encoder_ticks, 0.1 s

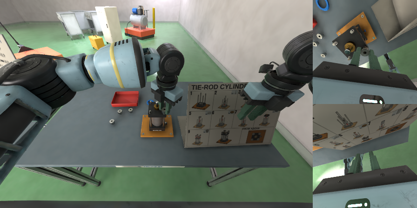R joints 114 64 -68 120 99 -107 -119, 417 -309 220, 0 1 -100, -7 -100 -1, 26. L joints 123 7 -89 84 97 -92 -147, 488 -33 175, 0 0 -100, -70 -71 0, 24. Torso joints 413. Base. Head 0 45. Camera 191 0 502, 71 0 -71, 0 -100 0
3340,2777,1274,3411,3179,828,691,26,3446,2123,1036,3005,3147,996,375,24,413,0,0,2048,2051,2560

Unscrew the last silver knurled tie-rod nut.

3339,2777,1273,3410,3177,830,690,26,3453,2123,1021,3005,3156,1008,707,15,414,0,0,2048,2051,2560
